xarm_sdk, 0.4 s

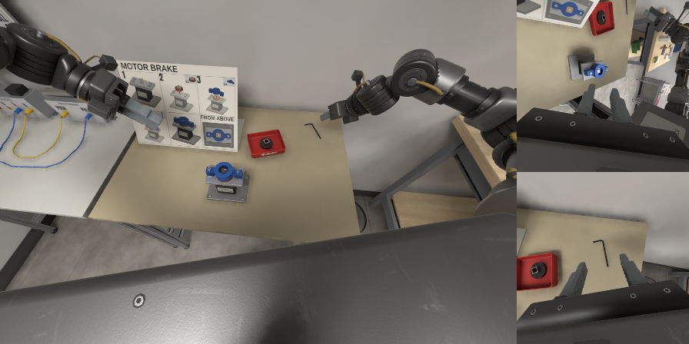R 597 -353 995, 58 8 -81, 14 -99 0, 60. L 488 193 1144, -17 -70 -70, -37 -61 70, 28. Base. Head -8 59. Camera 117 -10 1466, 51 -8 -86, -15 -99 0
right.set_servo_cartesian([597.4, -352.9, 994.9, 179.8, -35.8, 8.3])
right.set_gripper_position(461)
left.set_servo_cartesian([488.2, 192.8, 1143.5, 134.7, -8.9, -22.5])
left.set_gripper_position(214)
base.move(0.0, 0.0, 0.0)
head.move(-8.4, 59.0)

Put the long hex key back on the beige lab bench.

right.set_servo_cartesian([595.6, -352.6, 1000.8, 179.8, -35.5, 8.3])
left.set_servo_cartesian([488.2, 192.5, 1143.3, 134.7, -8.9, -22.5])
